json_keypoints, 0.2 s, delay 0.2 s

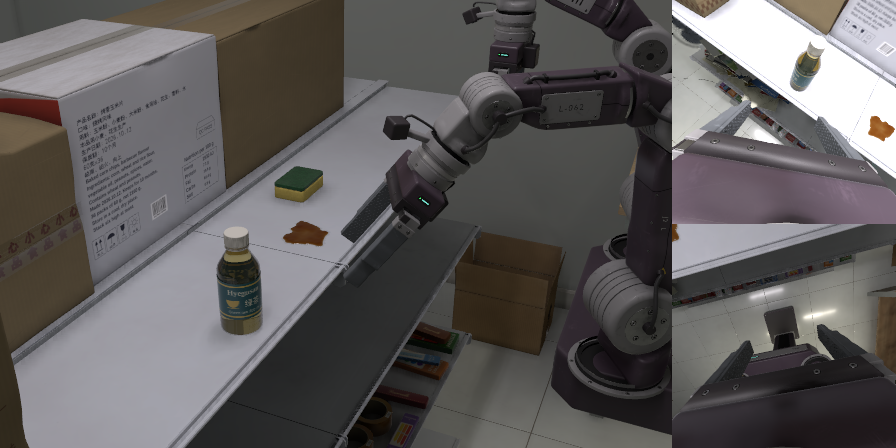R 328 -100 1502, 0 0 -100, 0 -100 0, 110. L 407 386 1461, 56 28 -78, 44 -90 -1, 110. Camera 45 1231 1973, 37 -81 -45, -91 -42 0
{"right": {"points": [328.3, -99.3, 1622.3, 328.4, -34.5, 1502.2, 328.3, -164.5, 1502.4]}, "left": {"points": [339.0, 352.2, 1554.2, 435.1, 327.2, 1460.6, 378.4, 444.1, 1461.3]}}

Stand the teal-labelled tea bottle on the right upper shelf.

{"right": {"points": [329.6, -98.7, 1622.7, 329.6, -33.8, 1502.7, 329.5, -163.8, 1502.8]}, "left": {"points": [389.8, 341.0, 1522.3, 503.0, 321.8, 1448.4, 448.6, 439.8, 1448.7]}}
